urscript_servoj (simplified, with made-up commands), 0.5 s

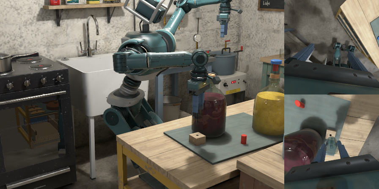R joints 123 76 -118 95 -82 93 -149, 424 -455 167, 0 0 -100, -24 -97 0, 37. L joints -16 137 33 92 135 -97 25, 404 321 373, 0 0 -100, 0 -100 0, 110. Torso joints 308. Base. Camera 691 -1746 628, -35 89 -29, 93 36 -2
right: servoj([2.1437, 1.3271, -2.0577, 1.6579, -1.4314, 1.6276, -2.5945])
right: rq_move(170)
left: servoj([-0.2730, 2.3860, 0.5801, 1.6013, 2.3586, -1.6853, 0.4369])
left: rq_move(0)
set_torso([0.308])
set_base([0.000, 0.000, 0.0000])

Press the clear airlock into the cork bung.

right: servoj([2.3189, 1.1886, -1.9720, 1.5438, -1.3082, 1.8746, -2.2914])
right: rq_move(190)
set_base([0.000, 0.000, 0.0003])
